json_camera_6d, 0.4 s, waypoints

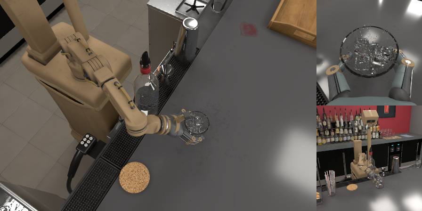R 124 71 785, 82 9 57, 20 88 -43, 75, tips 0 -44 123, 10 45 123, -10 45 123. Camera 797, 2 -44 -90
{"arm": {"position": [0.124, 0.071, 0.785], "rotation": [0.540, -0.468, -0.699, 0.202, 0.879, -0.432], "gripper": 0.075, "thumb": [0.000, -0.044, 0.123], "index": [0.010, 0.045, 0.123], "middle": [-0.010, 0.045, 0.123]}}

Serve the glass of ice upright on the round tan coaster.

{"arm": {"position": [0.123, 0.068, 0.773], "rotation": [0.543, -0.463, -0.700, 0.194, 0.881, -0.432], "gripper": 0.058, "thumb": [0.000, -0.019, 0.120], "index": [0.010, 0.024, 0.122], "middle": [-0.010, 0.023, 0.122]}}
